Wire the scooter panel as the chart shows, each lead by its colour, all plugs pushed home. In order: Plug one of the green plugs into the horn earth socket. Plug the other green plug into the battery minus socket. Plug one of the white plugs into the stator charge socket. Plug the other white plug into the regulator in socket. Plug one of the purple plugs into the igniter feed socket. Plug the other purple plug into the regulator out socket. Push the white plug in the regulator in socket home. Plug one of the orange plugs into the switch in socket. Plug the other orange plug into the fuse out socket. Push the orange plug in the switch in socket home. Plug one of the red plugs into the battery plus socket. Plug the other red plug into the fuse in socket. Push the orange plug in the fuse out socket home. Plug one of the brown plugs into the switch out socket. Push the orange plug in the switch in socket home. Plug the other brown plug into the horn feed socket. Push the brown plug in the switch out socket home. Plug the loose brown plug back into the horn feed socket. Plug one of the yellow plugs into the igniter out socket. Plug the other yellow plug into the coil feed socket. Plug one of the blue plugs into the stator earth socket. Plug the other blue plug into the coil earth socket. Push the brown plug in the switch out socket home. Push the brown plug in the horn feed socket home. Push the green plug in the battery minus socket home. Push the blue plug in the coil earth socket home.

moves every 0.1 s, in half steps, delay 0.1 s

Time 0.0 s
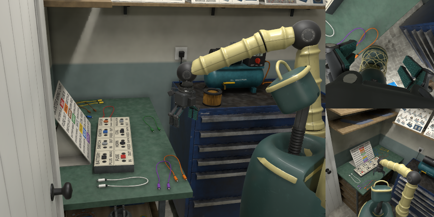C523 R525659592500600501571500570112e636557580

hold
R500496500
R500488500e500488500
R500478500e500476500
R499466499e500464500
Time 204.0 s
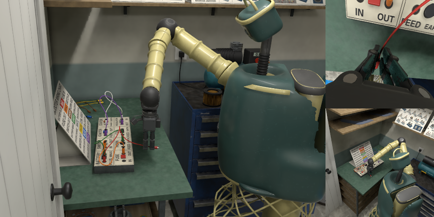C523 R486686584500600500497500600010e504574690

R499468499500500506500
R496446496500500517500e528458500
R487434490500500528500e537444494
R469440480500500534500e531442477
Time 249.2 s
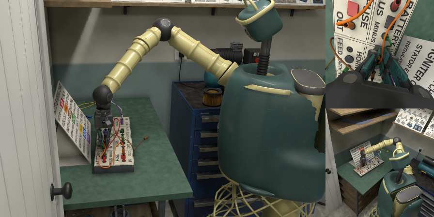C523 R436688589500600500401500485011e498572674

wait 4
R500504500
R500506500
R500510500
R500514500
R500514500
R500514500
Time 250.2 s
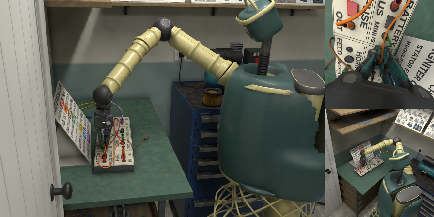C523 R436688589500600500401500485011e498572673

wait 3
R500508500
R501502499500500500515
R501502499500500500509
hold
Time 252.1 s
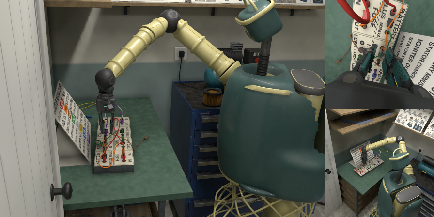C523 R442668594500600500400500493026e511559682

R570496566500524497500e555470558
R570500566500524497500e558470555
R571500568501524499500e561472555
R571504568501524499500e562476554
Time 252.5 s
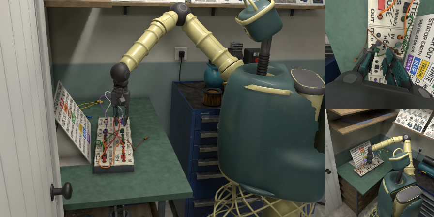C523 R456667609500600500401500511026e523552695

R570512566501524499500e557482548
R565528562501524499500
R555548555501524499500
R545566545501524499500
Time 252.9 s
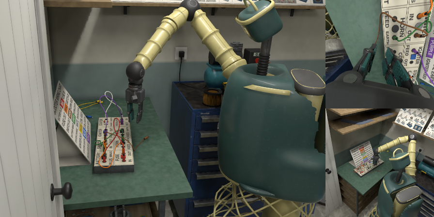C523 R471671623499600500404500528026e534549703

R531572531501522499500e492510506
R518566518500518500500e482514499
R509544511500510500500
R506524506
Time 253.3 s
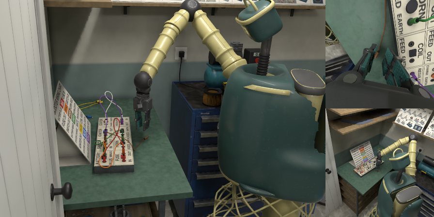C523 R477686629500600500409500542026e531551704

R503510500
R501508499500500500500
hold
R500502500
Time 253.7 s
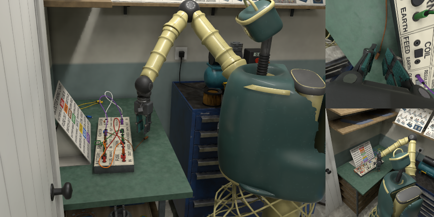C523 R477688630500600500410500543026e531552703

hold
hold
hold
R499510501500506500500
R500520503500514500500
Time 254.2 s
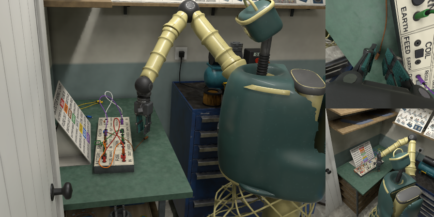C523 R477689630500600500410500544026e530552703

R499534504500520500500
R496542504500522500500
R496542501500514500500e472514483
R500538500e475516489
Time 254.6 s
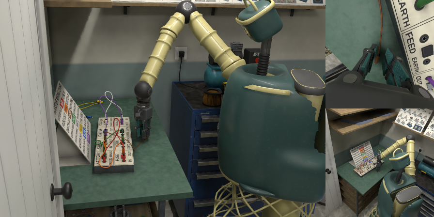C523 R477697631500600500417500556026e525553699

R500526500e483510492
R501514499e491506494
R501506499
hold
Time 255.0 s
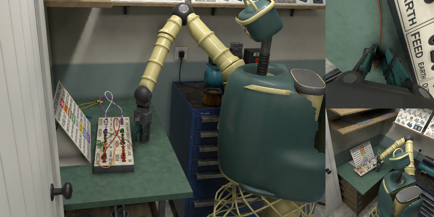C523 R477701631500600500417500556026e523555697

hold
R500500500500500500482
hold
hold
hold
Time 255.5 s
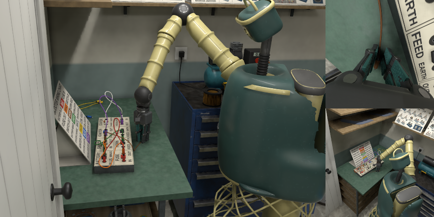C523 R477701631500600500417500556011e523555697

R500498500
R500486500500500500496
R500468500500500500504
R501446499
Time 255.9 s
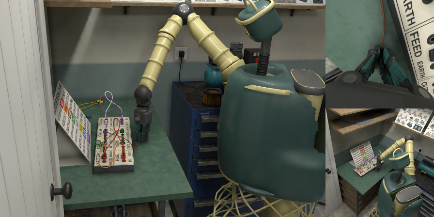C523 R477698631500600500417500556011e525554698

R501434499e540478520
R500444500e533484518
R500464500e520492511
R499484499e509498506
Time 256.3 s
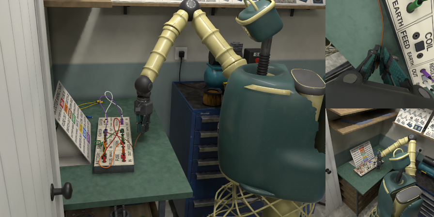C523 R477687631500600500417500556011e532550702

hold
hold
R500486500499500501500
R499468499496502504500
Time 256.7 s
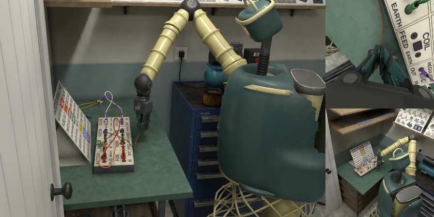C523 R477685631500600499417500556011e533549703

R493442490487506510500
R486428477477508514500e558496552
R470436456472508520500e540504542
R456458437470510521500e510506516
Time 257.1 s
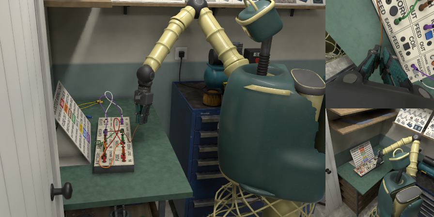C523 R473672626489598486420500560011e542548710

R447478422470510521500e489502492
R449490418472510523500e479494473
R452496421472510526500
R453500425472510526500
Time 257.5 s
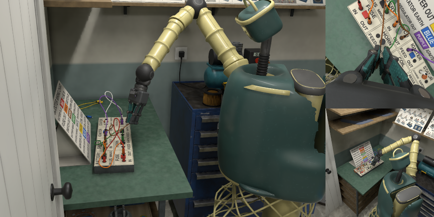C523 R462669609472590468425500566011e538546704

R466504444479506518500e481464428
R481506465489504511500e487474445
R489508480492502509500e493472439
R494510480492500506500e495460417
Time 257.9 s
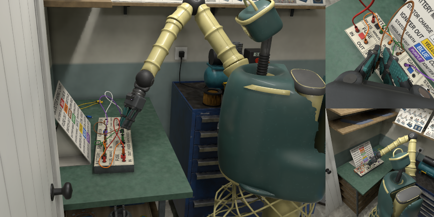C523 R457670601462583459427500568011e535539690

R494510475493500504500e500448381
R486508477493504507500e502446364
R483506483494506509500e501466388
R484516484492504511500e490480391
